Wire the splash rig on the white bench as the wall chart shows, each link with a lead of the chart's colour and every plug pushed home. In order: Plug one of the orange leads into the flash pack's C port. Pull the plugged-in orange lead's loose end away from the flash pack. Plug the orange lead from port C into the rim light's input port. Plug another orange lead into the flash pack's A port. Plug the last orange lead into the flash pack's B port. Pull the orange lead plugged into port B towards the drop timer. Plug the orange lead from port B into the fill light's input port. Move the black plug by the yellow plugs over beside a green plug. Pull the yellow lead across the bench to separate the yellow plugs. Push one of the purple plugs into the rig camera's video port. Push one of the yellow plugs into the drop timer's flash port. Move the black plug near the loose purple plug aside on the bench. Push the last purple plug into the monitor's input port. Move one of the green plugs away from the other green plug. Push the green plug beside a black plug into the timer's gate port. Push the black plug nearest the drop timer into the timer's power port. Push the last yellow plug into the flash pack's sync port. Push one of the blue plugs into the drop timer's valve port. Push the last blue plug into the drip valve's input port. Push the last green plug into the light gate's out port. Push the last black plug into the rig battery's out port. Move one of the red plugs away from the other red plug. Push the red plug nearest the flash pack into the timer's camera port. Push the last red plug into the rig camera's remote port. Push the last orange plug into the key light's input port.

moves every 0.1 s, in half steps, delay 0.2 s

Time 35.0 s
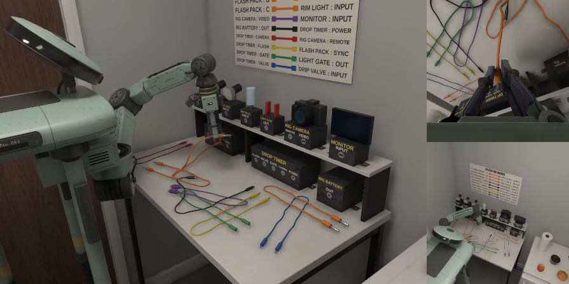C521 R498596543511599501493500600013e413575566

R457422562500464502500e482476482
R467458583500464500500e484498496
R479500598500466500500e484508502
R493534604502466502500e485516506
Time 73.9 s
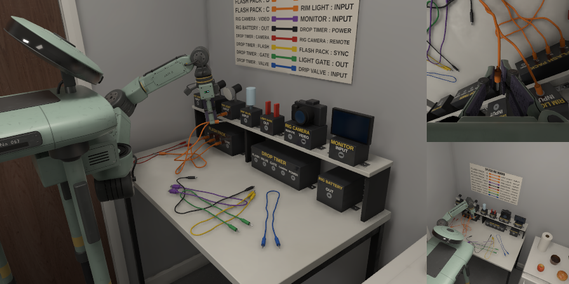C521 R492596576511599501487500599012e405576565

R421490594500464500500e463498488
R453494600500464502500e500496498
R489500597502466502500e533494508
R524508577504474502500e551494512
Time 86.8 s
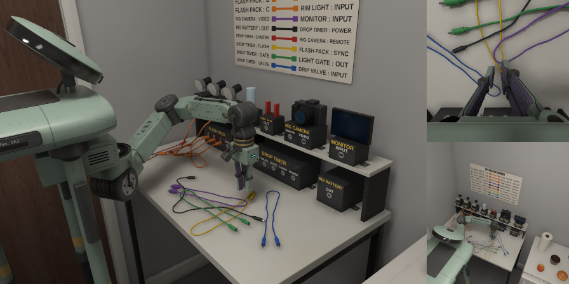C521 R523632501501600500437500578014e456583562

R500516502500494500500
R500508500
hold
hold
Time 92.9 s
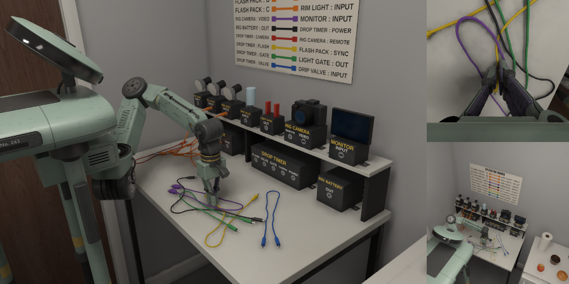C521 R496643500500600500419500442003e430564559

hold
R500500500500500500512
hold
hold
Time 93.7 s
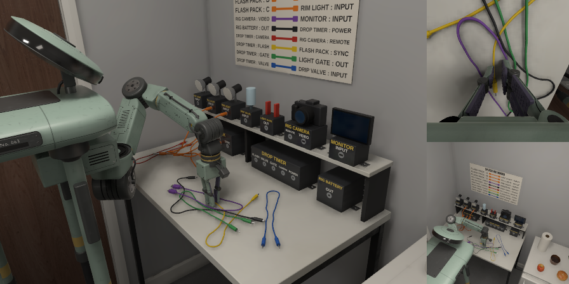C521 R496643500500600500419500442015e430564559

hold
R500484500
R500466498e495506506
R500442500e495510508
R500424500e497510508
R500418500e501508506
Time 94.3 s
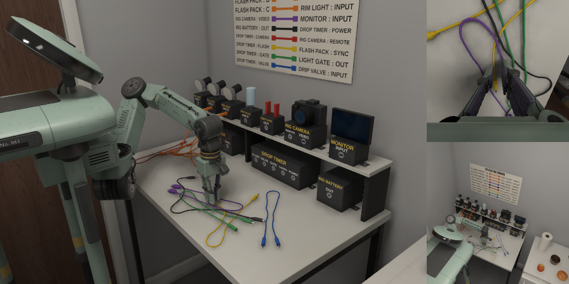C521 R496639500500600500419500442015e429564559

R500416500e504500500
R500426500e506496497
R500436498e510498497
R500464498
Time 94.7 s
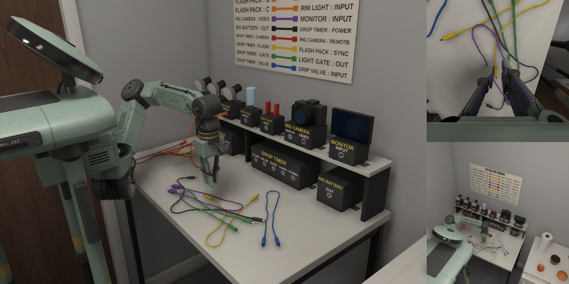C521 R496621500501600500419501442015e429565561

R500488500
hold
hold
hold
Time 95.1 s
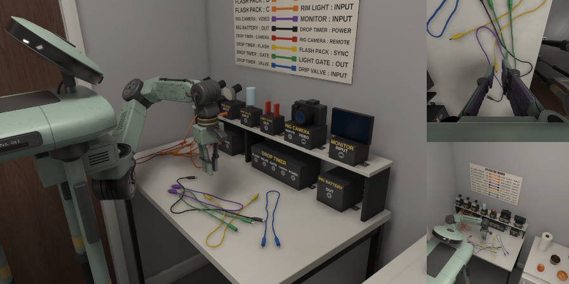C521 R496613500500600500419500442015e430565560

B499496500
B498490500
B497483500
B497476500
B496470500
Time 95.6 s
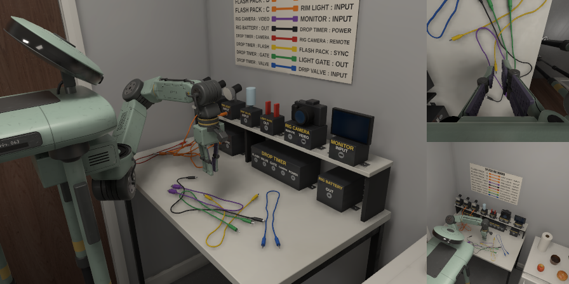C521 R496613498500600500419500442015e430565558

B495466500
B494463499
B493461499
B493462500
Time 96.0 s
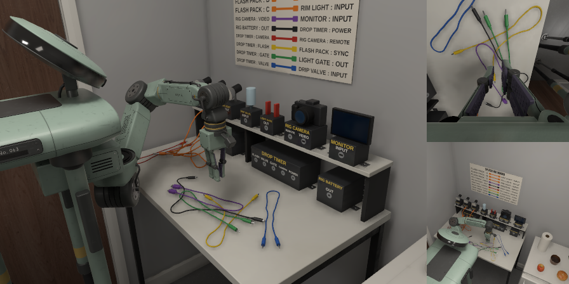C521 R502613487500600500419500442015e436565547

R500500500 B494462500
B495465500
B495467500
B495473500
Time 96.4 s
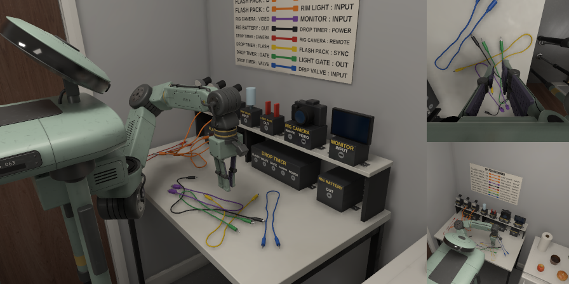C521 R510613471500600500419500442015e444565532

B496479500
B498485500
B499492500
hold
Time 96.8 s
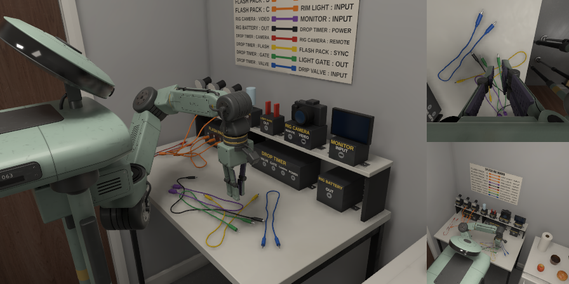C521 R515613460500600500419500442015e450565520

hold
hold
hold
hold
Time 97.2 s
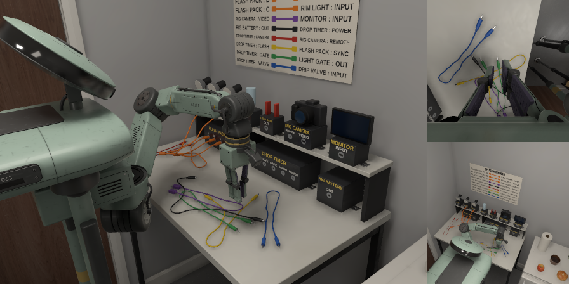C521 R516613458500600500419500442015e451565519

hold
R482504520500498500513
R461506542500496500500
R443508562498494498500
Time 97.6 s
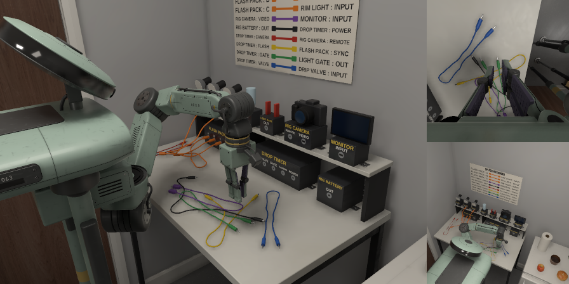C521 R516613459500600500419500442015e451565519

R432512575498492498500
R427514581498490500500e387556518
R427512581498490502500e376534493
R427512583498492500500e369518470
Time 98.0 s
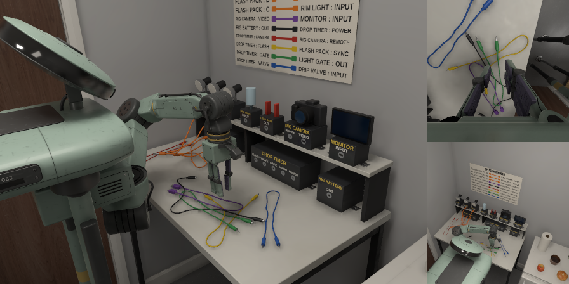C521 R503615473502600499422501437028e433574524

R425512582498492500500e368516457
R425514582500490500500e377514446
R425518582500490500500e391522446
R425520582500490500500e404520441
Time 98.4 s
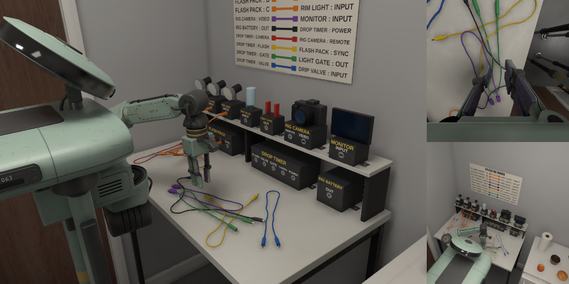C521 R486618491503600497427500432028e405581520

R427526583498490500500e416522443
R431534579498490500500e428514440
R436544572500490500500e441522449
R450552555502490500500e455534467
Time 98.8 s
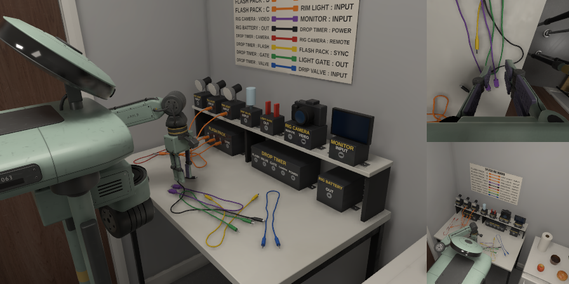C521 R470623509504600496432500427028e383586507

R470552535500492500500e471536485
R488542517500496500500e487524495
R497530506
R500516502
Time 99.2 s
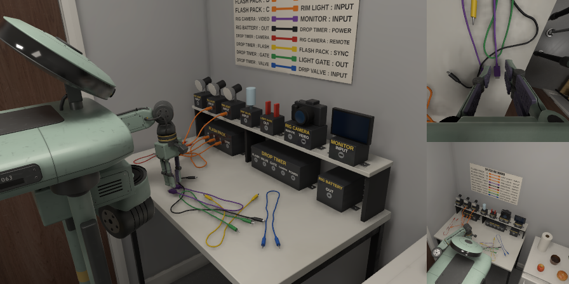C521 R461634519505600495437500422028e373593499

R500508500
hold
hold
hold
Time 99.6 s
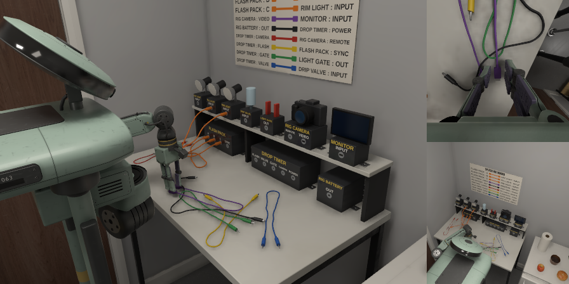C521 R461637519505600496437500423028e372595499

R502508500500496500500
R502514500500494500500
R502516500
R500516500
R500518500
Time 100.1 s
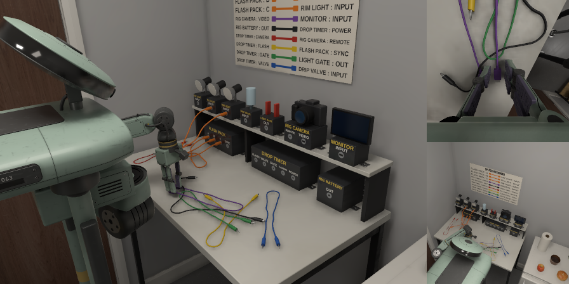C521 R461639519505600496439500421028e372596499

R500516500
R500508500
hold
hold
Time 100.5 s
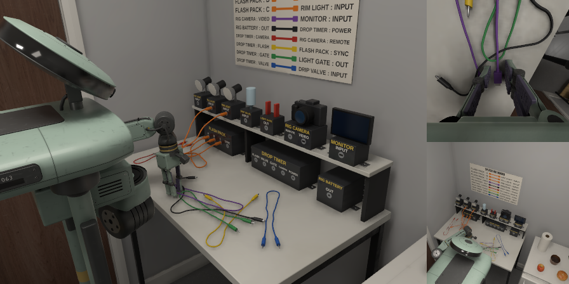C521 R461643519505600496439500421028e372598500

R500500500500498500472
hold
hold
hold
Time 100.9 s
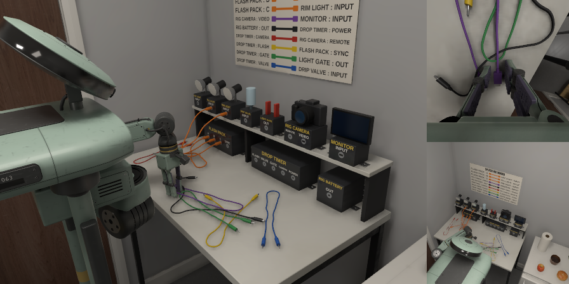C521 R461643519505600496440500420026e372598500

hold
hold
hold
hold
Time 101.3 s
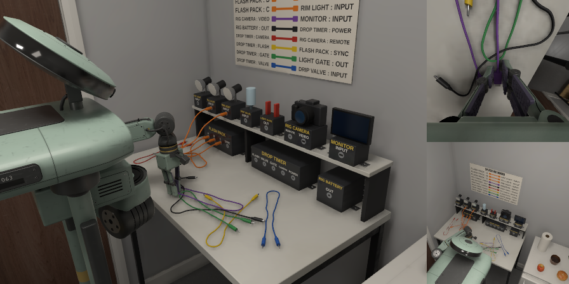C521 R461643519505600496440500420016e372598500

hold
hold
R502484500
R504466502500504500500
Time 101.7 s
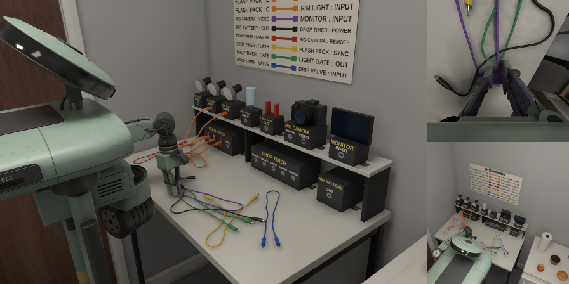C521 R461643519505600496440500420016e372598500

R506442503502512500500
R510422501502522502500
R520404500502534502500e536454522
R530396497502544502500e549450529
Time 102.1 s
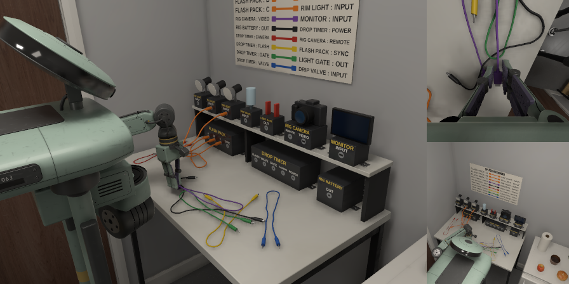C521 R462633520505600497435501424016e373595500

R545392493502550502500e566448539
R558400488502550502500e578448543
R574408484502550502500e592448546
R585418481504550502500e609466556
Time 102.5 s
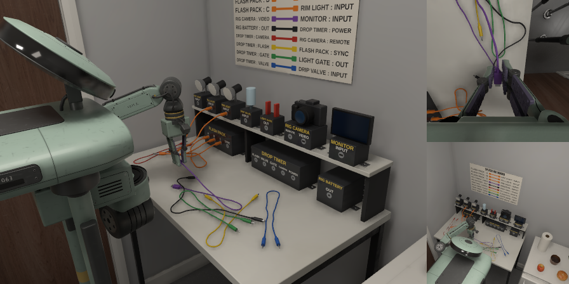C521 R470610519503600497414501450016e383585507

R595430476504550500500e621478557
R602442473504550500500e617468537
R606450469504550500500e613456516
R608460467504550498500e610458506
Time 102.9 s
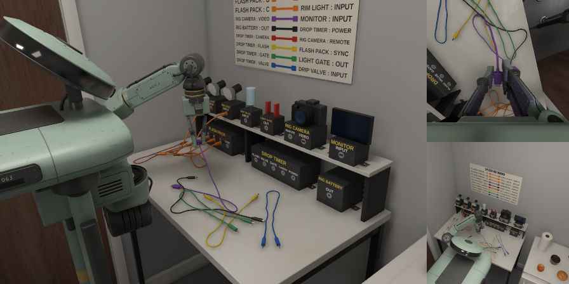C521 R489593514500600498401500485016e406576518

R610472468504550498500e610470504
R614484466504550498500e614482502
R617500464504550496500e613494500
R617512462502550496500e609504498
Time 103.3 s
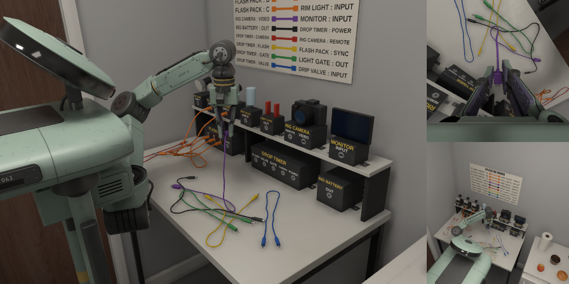C521 R512585507499600501403499523016e431567520

R614524468502550496500e605512495
R613530478504548496500e599520493
R615532498505550494500e598524488
R611530518503548494500e584524485
